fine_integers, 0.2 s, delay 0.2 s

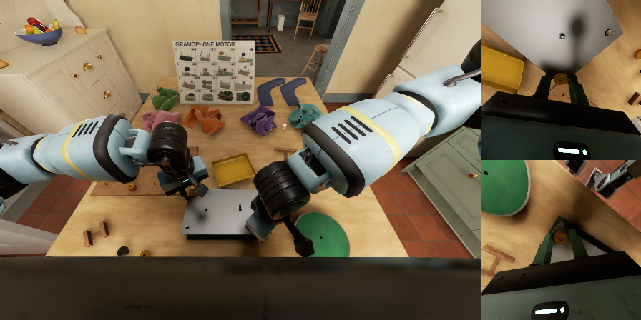R 299 -66 90, 0 -1 -100, -71 70 -1, 34. L 398 144 90, 1 1 -100, -52 86 0, 33. Base. Head 0 52. Camera 177 0 533, 62 0 -79, 0 -100 0
29885,-6631,9016,12108,-28934,124,3355,39782,14430,9041,-8410,30176,52,3251,0,0,0,17,9080

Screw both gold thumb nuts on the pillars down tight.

29864,-6600,9132,23058,-21241,64,3355,39857,14429,9130,-20221,23917,53,3251,23,14,0,25,9063
